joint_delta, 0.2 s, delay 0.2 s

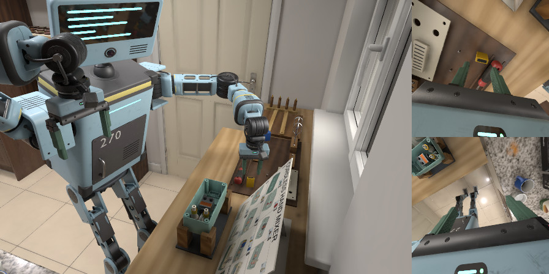R joints 11 138 34 111 143 -91 39, 328 -281 417, 0 0 -100, 0 -100 0, 110. L joints 107 43 -101 87 -89 80 -13, 534 269 80, 0 1 -100, -85 -53 0, 48. Torso joints 482. Base. Camera 870 -595 760, -47 73 -50, 83 55 2

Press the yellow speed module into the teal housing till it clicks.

R501500500500500500501500 L476458499458491482494500 B500500500
